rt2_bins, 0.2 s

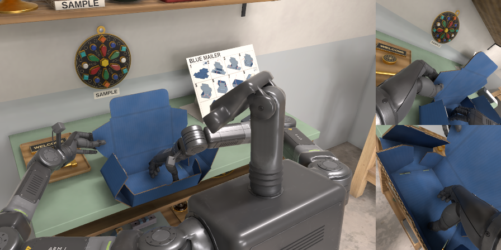R 511 -9 817, 2 -3 -100, 89 46 0, 75, tips 15 2 125, 21 91 125, 4 91 125, -13 93 122, -28 94 108. L 634 159 952, 0 -95 -31, -100 0 1, 0, tips 15 -40 124, 20 -53 125, 4 -51 125, -13 -50 121, -28 -50 109. Base. Camera -300 414 1569, 73 -46 -51, -51 -86 4

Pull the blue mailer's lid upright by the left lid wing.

0 128 128 128 128 128 128 55 128 128 128 128 128 128 128 128 128 128 128 128 128 128 128 114 128 127 127 105 128 255 128 128 128 128 128 128 128 128 128 128 128 128 128 128 128 128 128 128
